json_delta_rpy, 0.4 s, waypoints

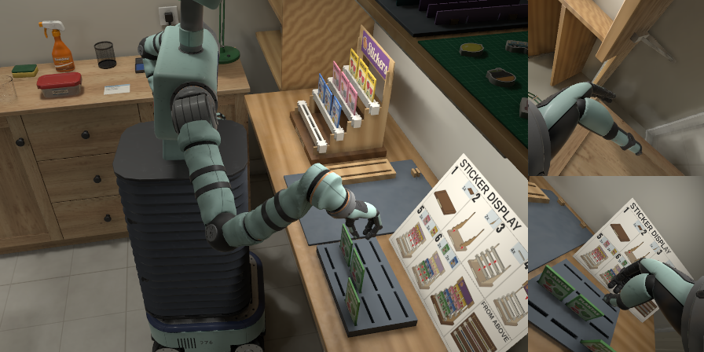R 424 -539 1033, 8 2 -100, 99 14 8, 10, tips 13 28 104, 18 51 105, 4 51 105. L 65 375 729, 47 33 -82, -67 -47 -57, 81, tips 13 10 103, 18 -89 104, 3 -90 105. Base. Camera 172 -1349 1844, 4 79 -62, 100 -5 -1

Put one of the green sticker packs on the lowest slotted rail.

{"right": {"position": {"x": -26.3, "y": -99.0, "z": -46.1}, "rotation": {"roll": -0.6, "pitch": 0.3, "yaw": -0.1}, "grip": 0.14, "thumb": {"thumb_x": 0.1, "thumb_y": 0.1, "thumb_z": 0.0}, "index": {"index_x": 0.0, "index_y": -0.2, "index_z": -0.1}, "middle": {"middle_x": 0.0, "middle_y": 0.1, "middle_z": 0.0}}, "left": {"position": {"x": 0.1, "y": -0.3, "z": 0.6}}}
